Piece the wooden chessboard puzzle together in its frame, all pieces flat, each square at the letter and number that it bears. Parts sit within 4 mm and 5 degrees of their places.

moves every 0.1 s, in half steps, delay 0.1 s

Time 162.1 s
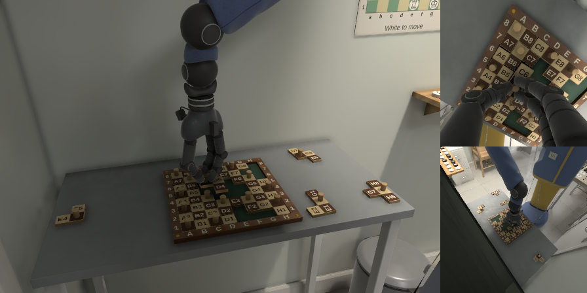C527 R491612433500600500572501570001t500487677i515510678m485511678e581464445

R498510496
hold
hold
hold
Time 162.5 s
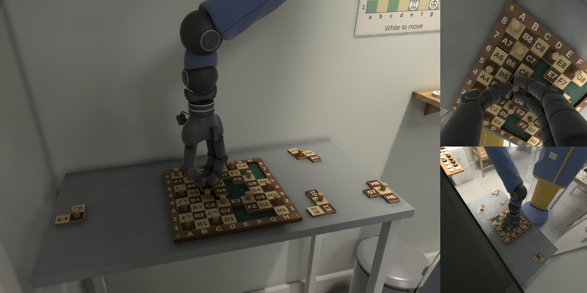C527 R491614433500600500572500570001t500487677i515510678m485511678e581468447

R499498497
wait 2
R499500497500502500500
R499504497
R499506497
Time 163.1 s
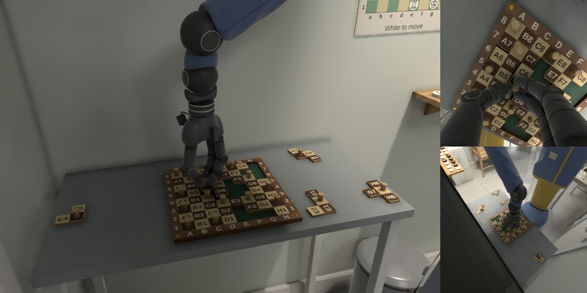C527 R491615433500600500572500569001t500487677i515510678m485511678e581468447

R499506497
R499508497
R499510497
R497508498
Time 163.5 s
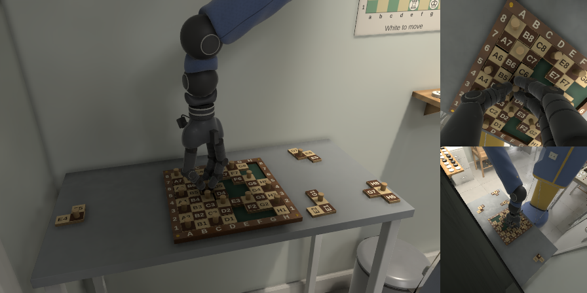C527 R491617433500600500572500569001t500487677i515510678m485511678e581470447

R497504498500502500500
R497502498
R498502499500502500500
hold
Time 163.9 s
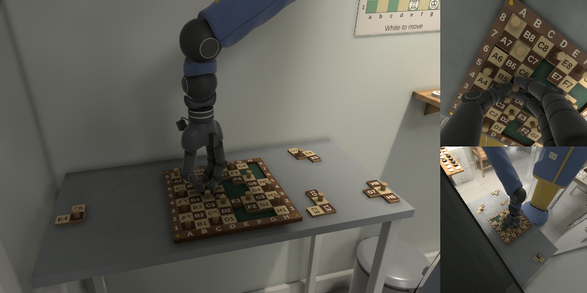C527 R490618433500600500573500568001t500487677i515510678m485511678e580471447

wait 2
Rt500501499i500500499m500499500
Rt500498499i500504500m500503500
Rt500495500i500507500m500505500
Rt500495500m500505500
Ri500505500m500504500
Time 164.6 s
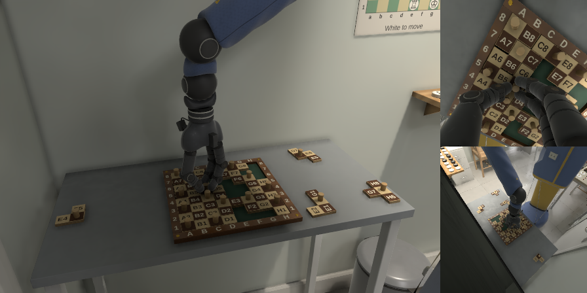C527 R490618433500600500573500568008t500484677i515514678m485514678e580471447

Rt500499500i500502500m500502500
hold
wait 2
R499486497t500492500i500508500m500507500
R498474496
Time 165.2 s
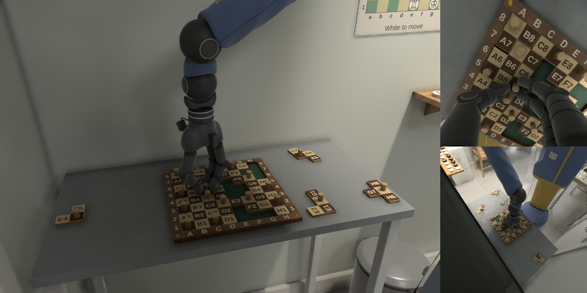C527 R490618433500600500573500568016t500480677i515518678m485518678e580471447

R492462494
R481460492m500503500
R449468482
R416480474e424498477
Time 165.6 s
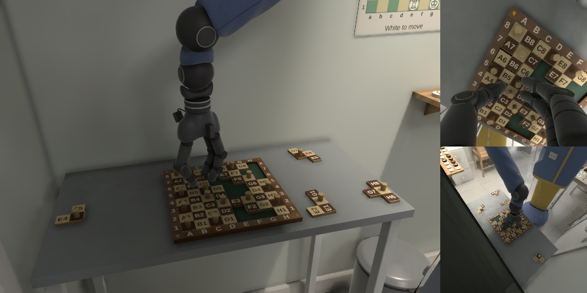C527 R485611432500600500573500568028t500474677i515525678m485524678e578467445

R390492466501498498500
R375496463
R370498459500498500500
R370496459
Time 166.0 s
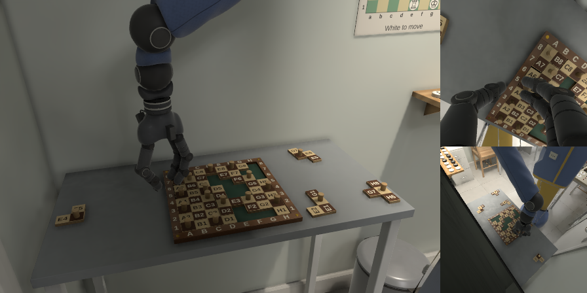C527 R461610425501600500573499569028t500474677i515525678m485524678e555469437

R370496459501498503500
R370498459e391524437
R370498459502496501500e389526428
R375498460e391534425
